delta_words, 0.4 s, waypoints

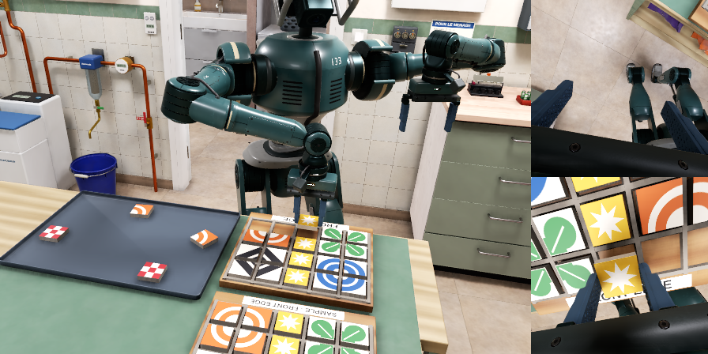R 123 579 907, 0 100 -1, -98 0 21, 47. L 428 396 1078, 0 100 0, -100 0 -5, 110. Base. Camera 640, 1 46 89, 100 -3 0

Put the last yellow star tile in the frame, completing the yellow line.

R left 1 down 18 near 1 tipaway 0 close 9 L right 0 B500500500
